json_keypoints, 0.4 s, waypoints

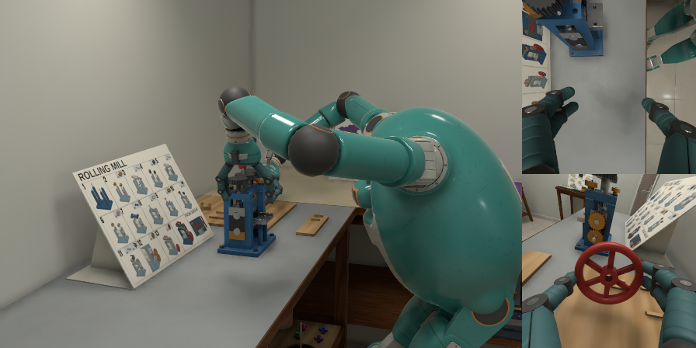R 461 -292 890, 23 91 -35, 96 -14 26, 87, tips 0 -53 146, 12 51 147, -12 51 147. L 447 168 1001, -8 -26 -96, -95 33 -1, 94, tips 0 57 146, 12 -56 147, -12 -52 147. Base. Camera 313 1592 1369, 7 -97 -22, -100 -7 -1
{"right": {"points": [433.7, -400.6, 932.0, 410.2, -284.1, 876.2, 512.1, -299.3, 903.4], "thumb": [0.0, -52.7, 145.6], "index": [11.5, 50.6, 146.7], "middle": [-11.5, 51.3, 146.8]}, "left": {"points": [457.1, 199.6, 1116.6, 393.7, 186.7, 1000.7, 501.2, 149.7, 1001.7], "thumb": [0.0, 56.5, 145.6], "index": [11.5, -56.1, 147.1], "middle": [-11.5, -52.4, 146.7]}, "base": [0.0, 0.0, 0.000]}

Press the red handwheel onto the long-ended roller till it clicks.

{"right": {"points": [401.8, -330.8, 878.6, 387.4, -203.4, 871.7, 476.1, -226.0, 875.7], "thumb": [0.0, -13.6, 138.6], "index": [11.5, 19.5, 142.8], "middle": [-11.5, 21.1, 143.0]}, "left": {"points": [473.4, 196.5, 1087.1, 412.1, 170.1, 974.8, 510.0, 137.3, 976.6], "thumb": [0.0, 51.9, 145.6], "index": [11.5, -50.4, 147.0], "middle": [-11.5, -44.4, 146.7]}}
